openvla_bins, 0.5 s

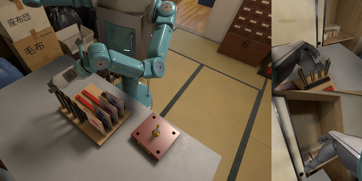R -514 -353 548, -15 96 -22, -92 -22 -32, 96, tips 15 -12 123, 21 106 124, 4 106 125. L -300 -28 613, -53 19 83, 62 -58 53, 31, tips 15 -24 124, 24 -70 125, 6 -70 125. Base. Camera 690, 3 -64 -77

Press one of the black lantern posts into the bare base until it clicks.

128 128 128 128 128 128 255 128 128 128 128 128 128 128 128 128 116 137 134 128 135 126 85 128 128 128 128 128 128 128 128 128 128 128 128
